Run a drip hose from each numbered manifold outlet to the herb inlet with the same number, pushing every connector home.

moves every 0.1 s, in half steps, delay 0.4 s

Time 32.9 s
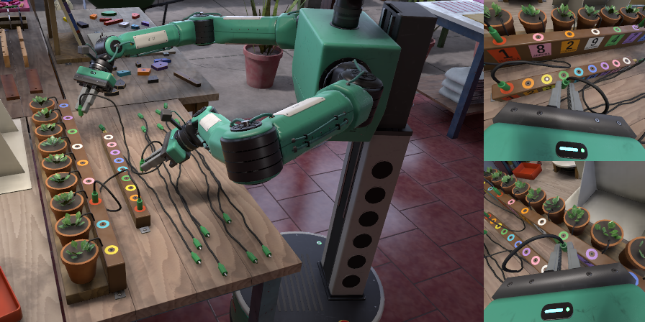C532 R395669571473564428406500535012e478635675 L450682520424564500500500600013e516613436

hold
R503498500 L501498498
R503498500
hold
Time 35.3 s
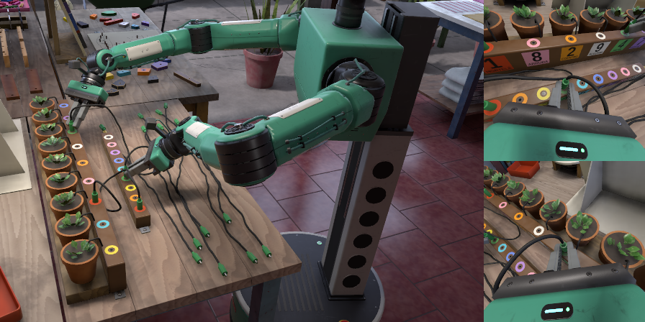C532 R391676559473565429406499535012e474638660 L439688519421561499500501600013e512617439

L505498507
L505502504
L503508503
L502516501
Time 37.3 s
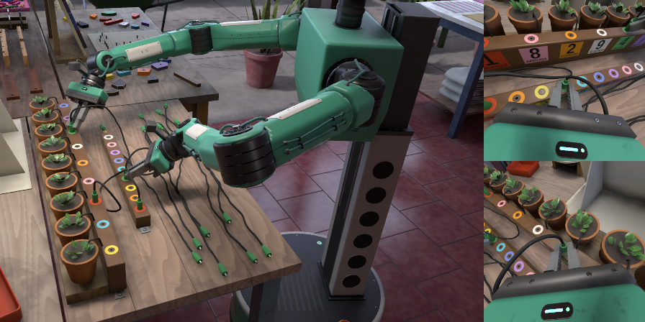C532 R391677559473565429406499535012e474638660 L439690520421562499500501600012e511619440

R504496498 L502496501
L502496501501500498500
R506494505 L504494501
R508484518 L520486501
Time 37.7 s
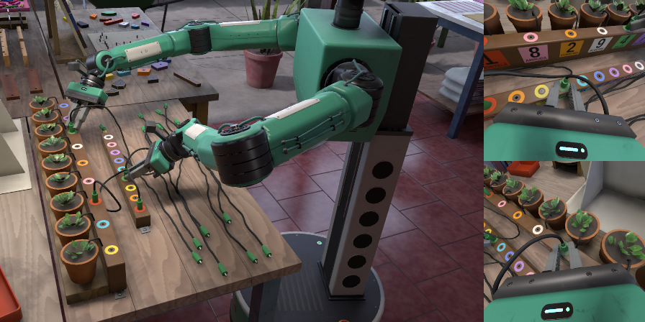C532 R391678559474565429406500535026e474638661 L439690520422563500500501600026e511618440

R514472533502498501500 L534470500498500499500
R519454548510494503497 L551448502495504493497e519464484
R523442554520490504500e501446533 L561432502492506488500e520444486
R521446547527486505500e495438515 L557430501488510480500e519430493
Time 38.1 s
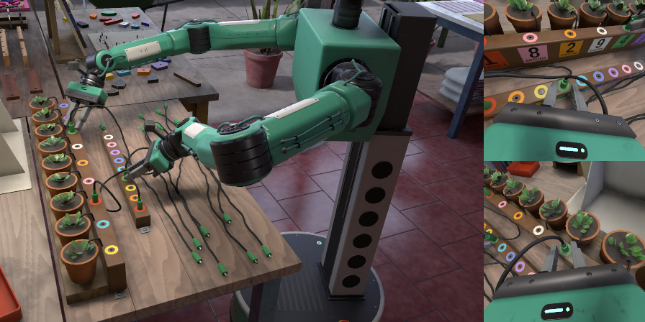C532 R391677559474566429406500535026e474638661 L440690520423564500500500600026e511617440

R514456536530484505500 L545432499485514471500
R508464528532482506500 L535436499483516470500
R508466525533482507500 L534438497483514470500
R510466525533482507500 L535446490482514469500
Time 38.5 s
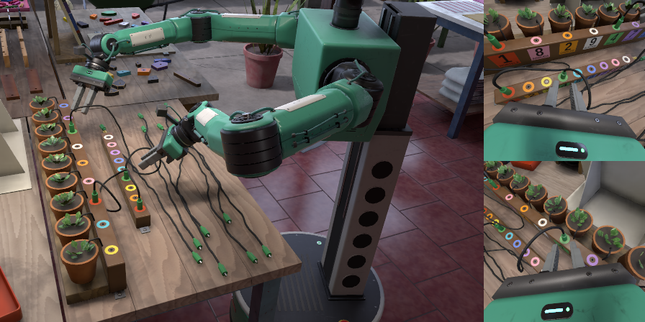C532 R395667568475572435405494530023e475630669 L451678520427568500504504600023e515610437

R510466525533484507500 L534452485483514470500
R509470526533484507500 L533464473483514470500e521460497
R509474526533484507500 L535474462483516470500
R508482528533482507500 L534484451483516470500
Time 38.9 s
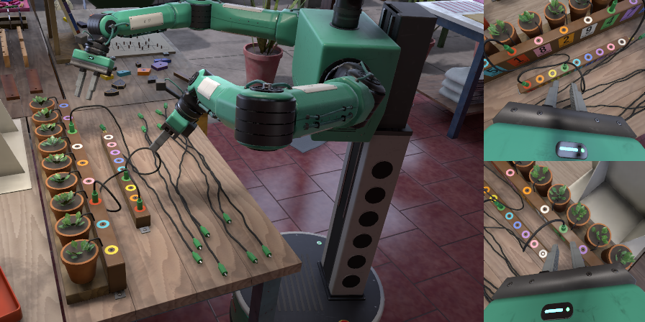C532 R397659574479584450402484515023e474619669 L458665519444583498516514598023e520595436

R511492528532482506500 L534494442483514470500
R509502529532484506500 L532502435483514470500
R510514532533484507500 L531506429482514472500e523502485
R510522532533482507500 L533508428481514470500e522500487
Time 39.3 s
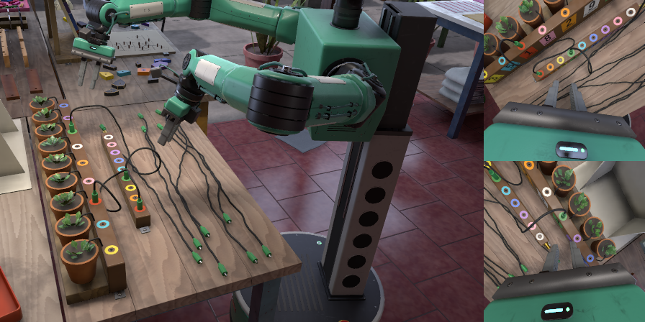C532 R398653580479593470403477498023e474609665 L465658512463593492531520593023e525587435

R510528532533482507500 L531506429481514470500e518502489
R508532531533484507500 L532510432483514470500e513508490
R506532526530484508500 L530514431483514470500
R505534522530482508500 L530520434482516472500
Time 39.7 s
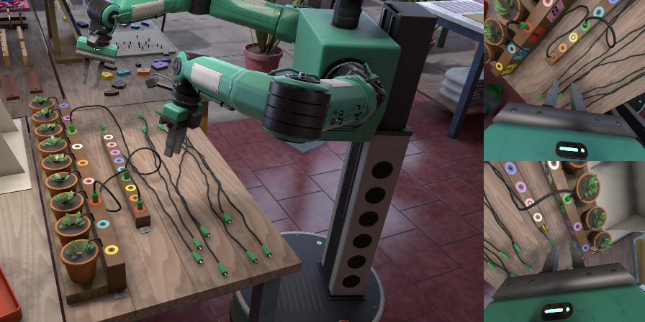C532 R400655586476597490406475479023e474604663 L472659498483597484546523586023e531587431

R503534521533484507500 L528522437482516472500
R503536518533484507500 L528528440481514470500
R503536515533482507500 L527534441482514469500
R503536515533482507500 L526538446483514470500e479508509
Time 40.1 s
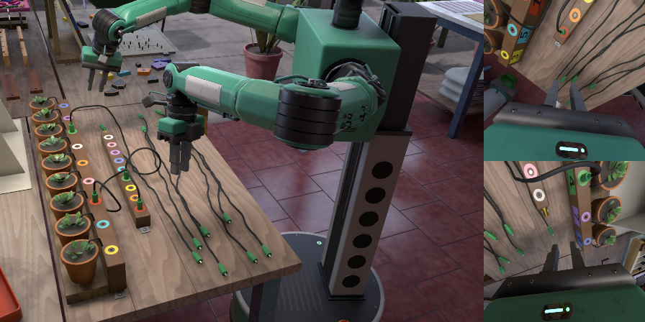C532 R401662592471595509411476462023e474602661 L478661483502596473560520578023e536588428

R504534514530484508500 L524542447482514472500e479504509
R504534514530484508500 L523544449482516472500
R503536515533484507500 L522546450482516472500
R501534514530484508500 L522546453484514473500
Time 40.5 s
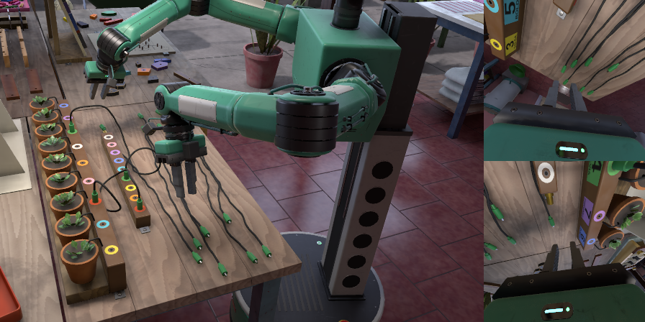C532 R401670595463589528418483446023e473602657 L484668469520590460572514568023e536591427

R501534511526486506500 L520544459485512474500
R501532508520490504500 L513538472490508484500
R503528505511494502500 L508530488494504492500
R503516503 L503516497
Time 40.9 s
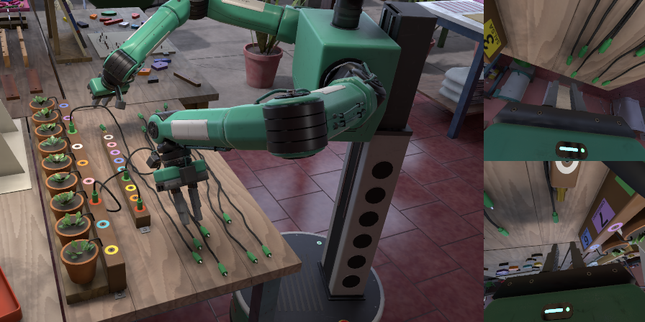C532 R401678598454578543426493433023e471603651 L489678458533578447581506558023e532594428

hold
hold
R503498503
hold
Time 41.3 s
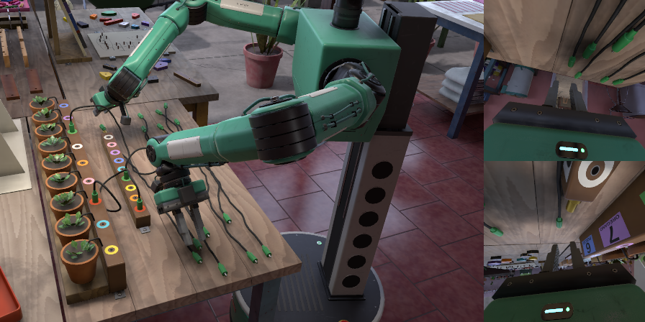C532 R401685599449571549430500428023e471606646 L491686453538570440584500554023e527597430

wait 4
R502498504 L503496503
hold
hold
hold
R503514503500500500503 L505514504500504500503
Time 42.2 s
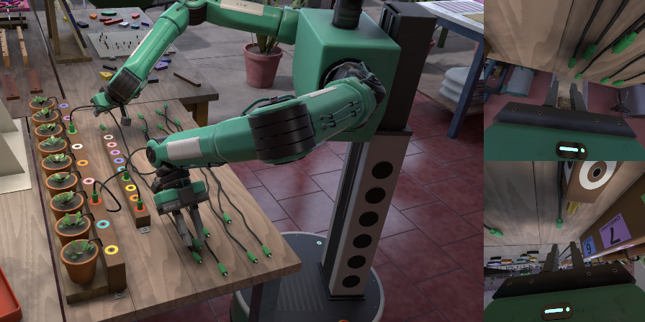C532 R401685599450571549430500428023e470607646 L491686453538571440584500554023e527598430

R505532504500502500500 L508530507500506500500e487526502
R505546504 L511544509500508500500e487540500
R505548504502502501500 L511548509500508500500e485536503
R503540503 L508540507
R503528503 L505528504
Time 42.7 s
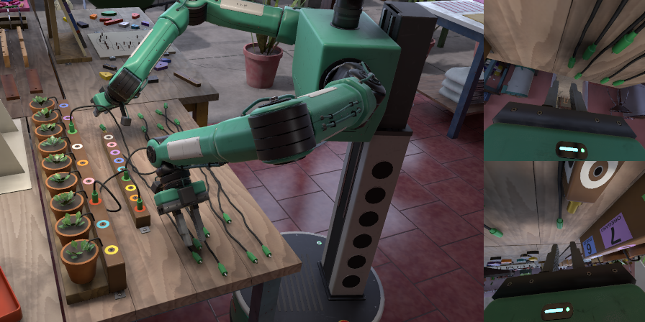C532 R401686599450571549430500428027e470607646 L491687453537571440585500553026e527598430

R503518503 L503518503
R503514503 L502514501e498520499
R502508501 L502508501
hold
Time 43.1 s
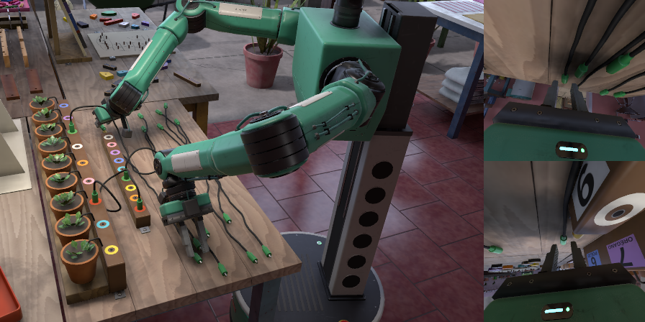C532 R401696600450571550429500429026e470613644 L493697454535570438587500549026e524605430

hold
R502506501498502499474 L502506501502500501474
hold
hold
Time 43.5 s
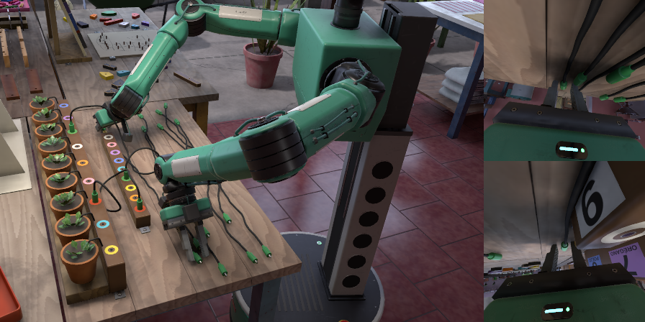C532 R402699600450570550429500429027e470615643 L493699454535570438587500549026e524608430

R502500501500500500500 L500500500500500500500
hold
hold
R500500503
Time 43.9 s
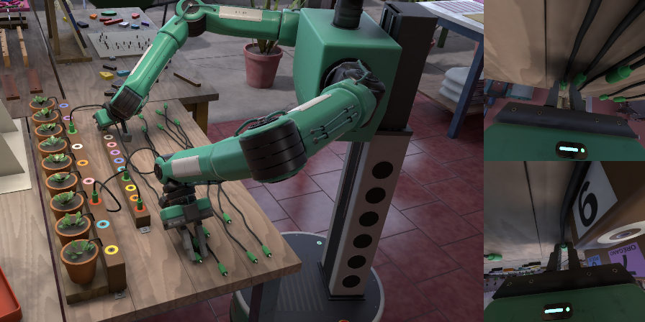C532 R401699600450570550429499430013e470615643 L493699455535570438587500549013e524607431

hold
R502498501 L502496501
R504482498497502500500 L500482503499500502500
R507462495494502500500 L496462507498500506500
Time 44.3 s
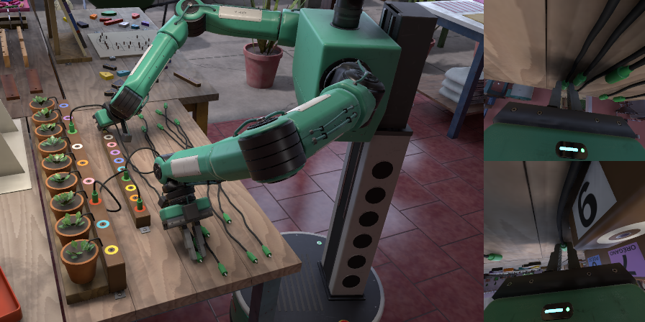C532 R401699600450570551429499430012e470615643 L493699455535570438587499549012e524608431

R513442490487508500500 L494446510498498517500
R520434486476516498500 L490440512498496527500
R521432481469522500500 L487440512497494534500
R520436480467522498500 L485442511496494536500
R520440477467522498500 L484444510496494536500
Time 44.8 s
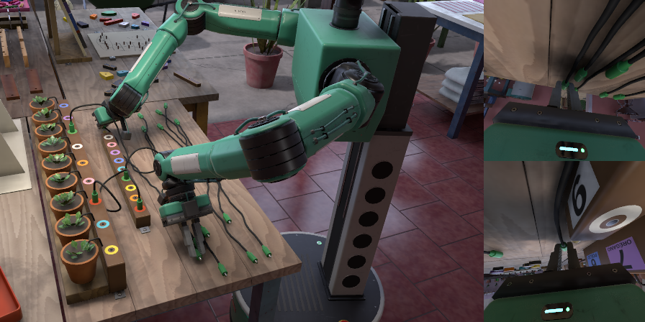C532 R402695599450571550428498431012e470613644 L492696455534570438587501549012e525606430

R520442477467522498500 L482444511496494536500e519480493
R522444474469522500500 L481444510498494536500e521480494
R525450471469522500500 L479444509501494535500e525482492
R527456465467520498500 L475446505504494535500
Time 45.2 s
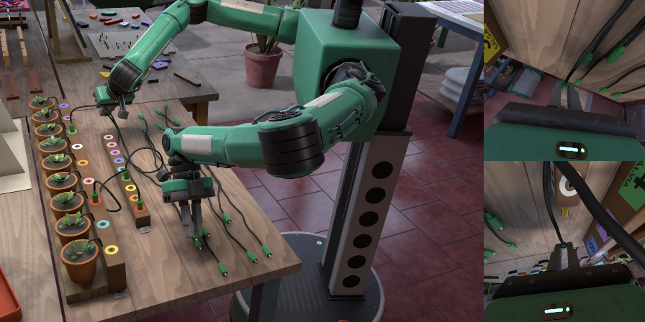C532 R406681595457581540419486443012e471606650 L489684457519575437583522552012e532602426

R528460461467520498500 L469446502507494535500
R529466457467522498500 L465448501513494534500
R533472452469522500500 L460452497518496531500
R536476449469522500500 L456458494521496528500
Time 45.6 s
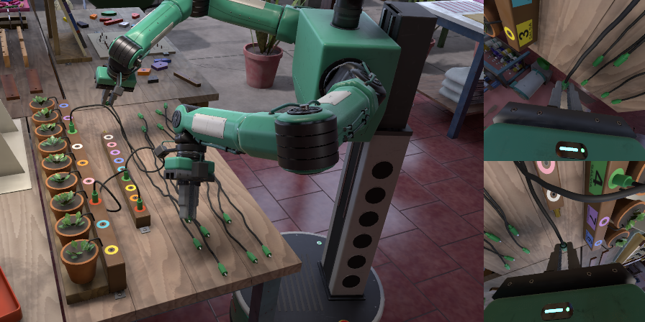C532 R410670589463589527411475461012e472603656 L485672459501578437572543555012e538598424

R537482445467520498500 L452462491525498526500
R538486443467520498500 L451466490529498525500
R541490440467522498500 L449468488531500522500
R542488439467522498500 L449470488531500519500
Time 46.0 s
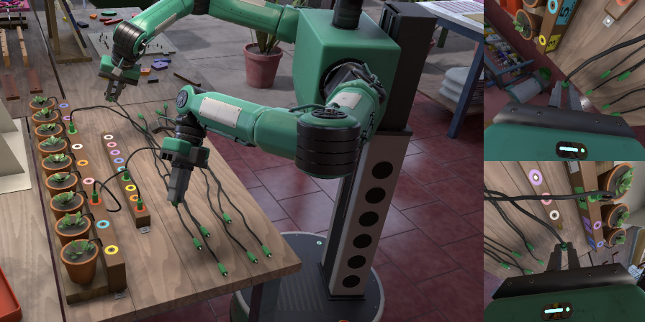C532 R416663579467594510406469483013e473602658 L477662459484581444557554562012e546598421

R539488439467520498500 L449472488531500519500
R538490440467520501500 L451478490531500519500e519510493
R537492442467522501500 L457484492531500519500e518508494
R536498446467522498500 L463496494531500519500
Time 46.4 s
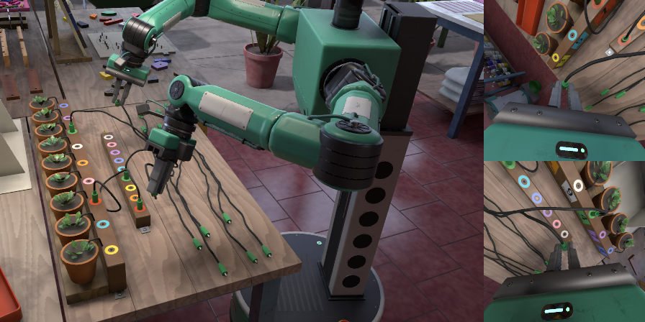C532 R424660567469595493405469505013e473605659 L466655456470587461546549574012e554601418

R532508451467520498500 L470506498533500520500
R525520458467520498500 L476518500533500520500
R520530464467522498500e499544504 L483528504530500520500
R515542470466522500500 L489538507531500519500
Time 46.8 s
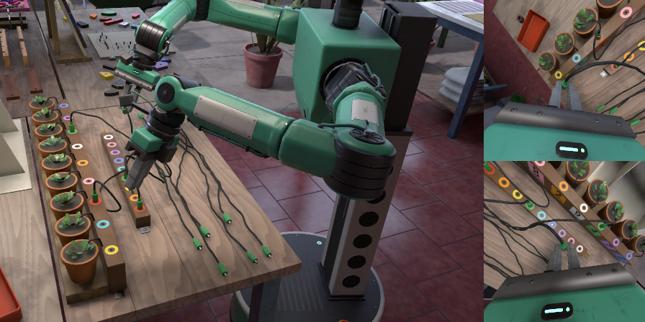C532 R432658553466591476408473527013e472608658 L455651454459589482540536584012e558603416

R512552476467520501500 L494546510531500519500
R508558481469520500500 L497548510531500519500
R506556484472520499500 L498548509528500516500
R505550488479514500500 L500542506521500513500
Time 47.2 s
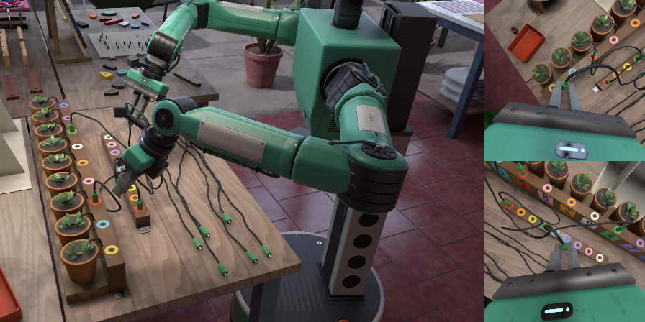C532 R438662543463584460413484547013e472616658 L449655453446584502536521591012e564609415

R505540494489508501500 L500536506512500508500
R503524500494502500500 L502520504
hold
R500498503500500500500
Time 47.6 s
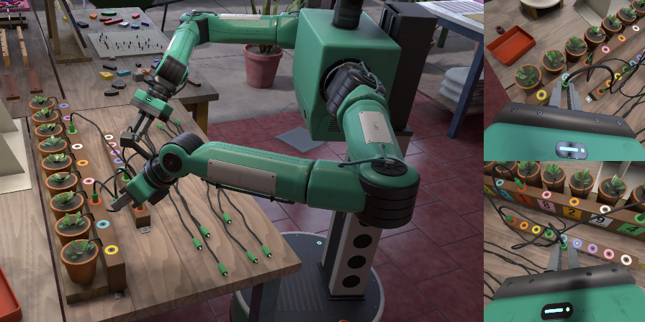C532 R439674539456574448422497562013e473631660 L448666455436574520534504594012e571614413

hold
L502498501
hold
R503498503
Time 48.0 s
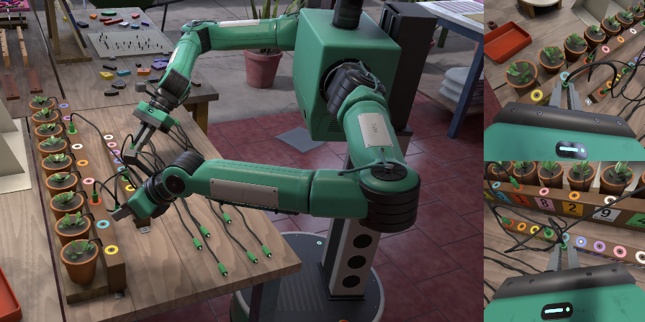C532 R439680538454570446423500564013e474638660 L448671455434571524534500594012e572616413

hold
R502498501
R491504492e496496486
R479510482
R480516480 L489504507
R488522487 L474512515
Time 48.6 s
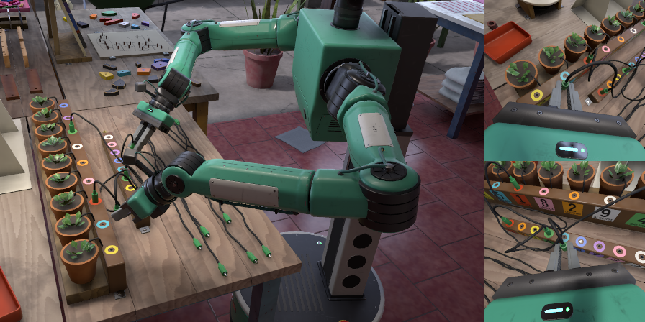C532 R439680538454571446424500565013e474637660 L448671455434571524534500594012e572616413

R492520491 L465518520e449484507
R493514489 L462520520500500503500e448484508
R495506488 L471518515
R495500485 L487518510
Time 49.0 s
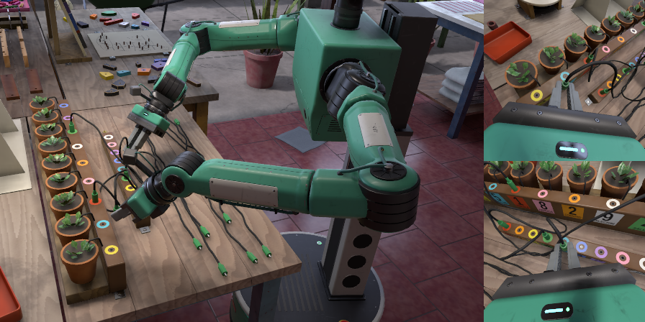C532 R436682534454571446424500565013e473637657 L447671456434571524534500594012e571615413

R496502489 L495518506
R498510493 L498518506
R500518500500500500500 L499518504498500499500
R500522503501500498500 L502522504498500496500
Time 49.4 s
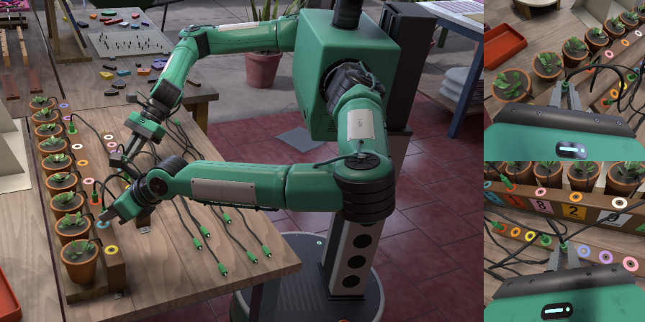C532 R434686532454571446424500565013e473640653 L439676459433570524534500594012e561613415

R502524504504500495500 L502522501
L502522501
hold
hold
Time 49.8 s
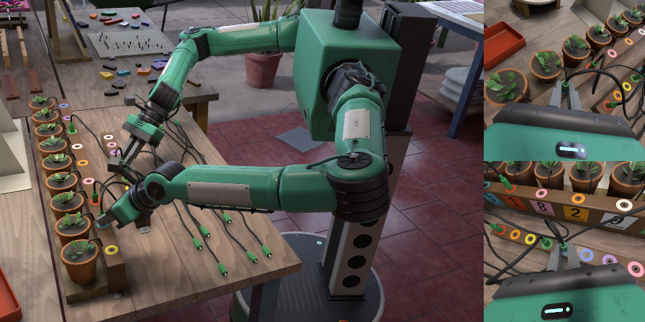C532 R433686530454570446424500565013e473641651 L438679460432570524534501594012e559613415

R502528501 L502528501498500493500
R502536501505500494500 L502536501498500490500
R502542501507500492500 L502542501
R502546501 L502546501
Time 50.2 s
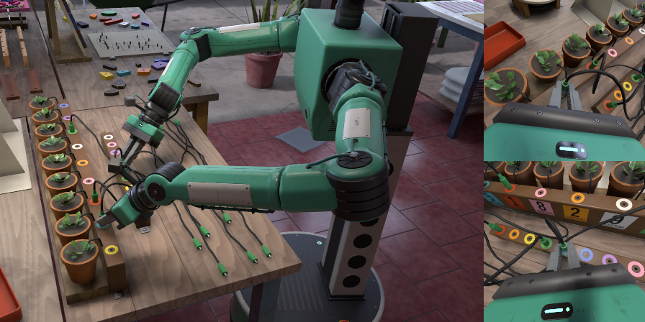C532 R433687530454570446424500565013e473641651 L438680460432569524534501594012e558613415

L502542501499502489500
L502540501
R502540501509500492500
Re498496487 L502540501498500490500
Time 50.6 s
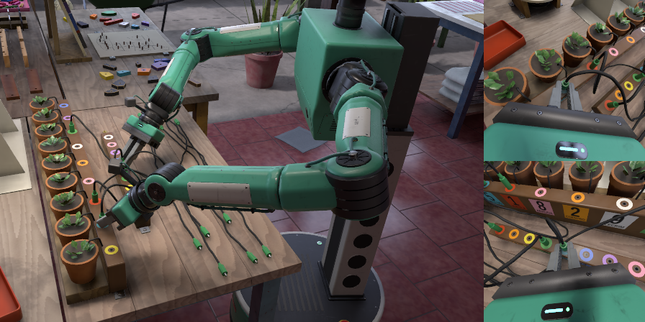C532 R433688530454570445424500564013e473642651 L438681460432570524534501594012e557613416

hold
hold
R502518501503500497500 L502520501500500494500
R500502500501500498513 L500502503501500498514
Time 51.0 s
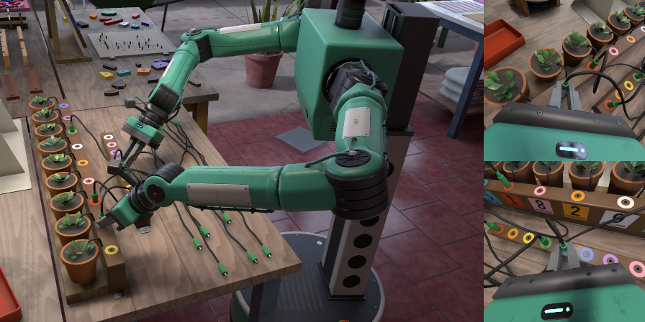C532 R433688530454570446424500565013e473642651 L438681460433570524534501594012e557614416

R500498500500500500500 L500498503
hold
hold
R506498505 L506496508
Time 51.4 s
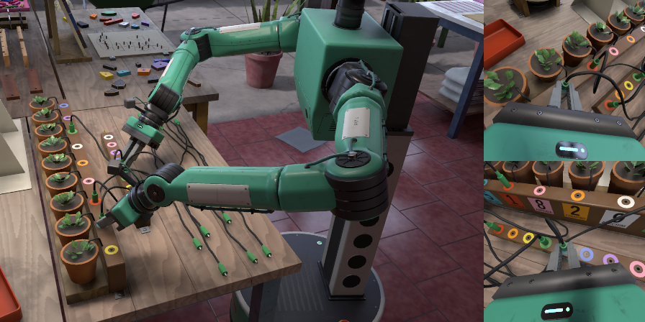C532 R433688530454570445424500564013e473641651 L438681460433570524534500594012e557614416

R514486515 L514486502
R523468525503500500500 L526470494
R534442537508496499500 L543450487495502496497
R540426545517490499500e494432532 L554440483491506489500
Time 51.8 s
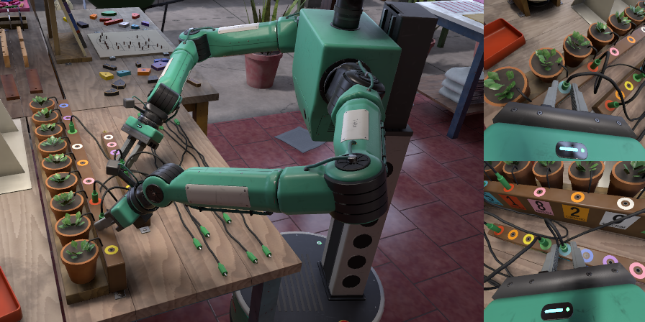C532 R433688530454570445424500565025e473641651 L438681460433570524534500594026e558614415

R536424544525486498500e492414519 L550440485485508484500
R528430538530482496500e493416505 L539446488480510477500
R522438532532480496500e494420498 L529452491478512476500
R517442536534480497500 L526454494478512476500
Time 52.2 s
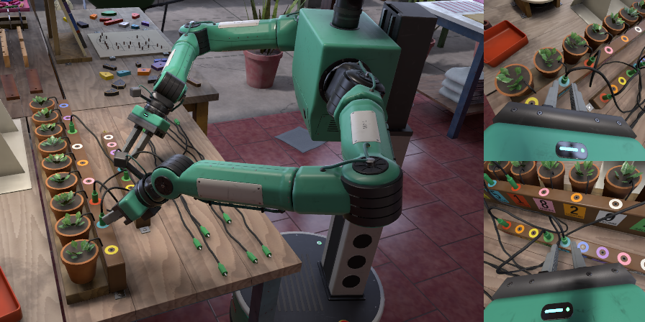C532 R438680535456573448422498563026e473637656 L444673457435572524535501593023e565614414

R516452543534480497500 L531462492478510473500
R511456549531480498500 L531460495478512476500
R503472558532482496500 L534468500478512476500
R498484564534482497500 L536476504478510476500
